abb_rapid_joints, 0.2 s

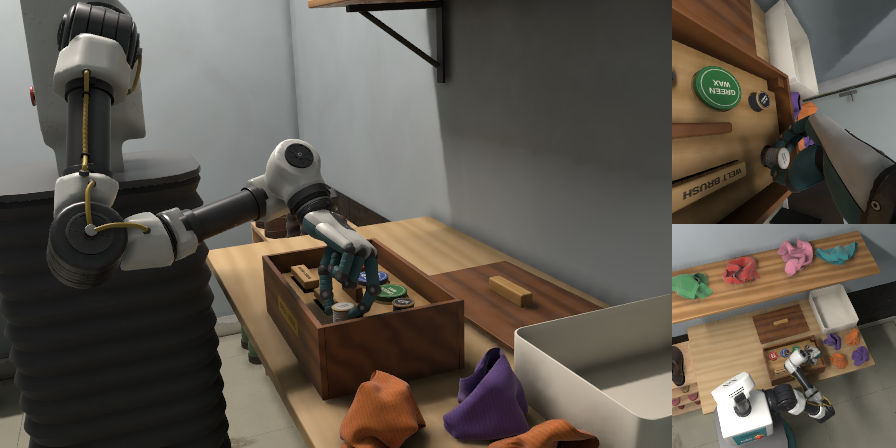R joints -17 37 123 -9 -97 49, 288 -465 105, -28 -29 -91, 71 -71 0, 25, tips 15 26 124, 24 66 125, 7 65 125, -10 42 56, -22 42 51. Torso joints 378. Base. Camera 7 -1289 476, 31 91 -27, 94 -33 -6
MoveAbsJ [-17.4,36.8,122.7,-9.0,-97.5,49.5], vmax, fine, tool0;
g_MoveTo 25.0;
Set_thumb [15.3,25.5,124.3];
Set_index [23.9,65.6,125.4];
Set_middle [6.7,65.4,125.2];
Set_ring [-9.9,42.1,55.7];
Set_little [-22.0,41.6,50.8];
Set_torso [378.4];
Set_base [0.0,0.0,0.0];

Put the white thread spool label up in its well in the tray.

MoveAbsJ [-19.5,41.1,123.5,-3.7,-95.8,54.5], vmax, fine, tool0;
g_MoveTo 10.5;
Set_thumb [16.0,40.3,120.1];
Set_index [22.7,57.8,123.4];
Set_middle [6.4,58.7,123.0];
Set_ring [-10.0,42.3,55.6];
Set_little [-21.7,41.7,50.6];
Set_base [-0.1,0.2,0.0];
